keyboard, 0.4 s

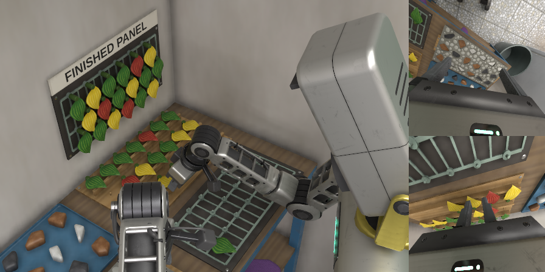R -78 980 907, -36 90 23, -58 -2 -82, 24. L -86 743 453, 0 100 0, -23 0 -97, 110. Base. Camera 1042, 0 67 74, 100 1 0

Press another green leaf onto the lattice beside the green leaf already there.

R> a39 r2 w78
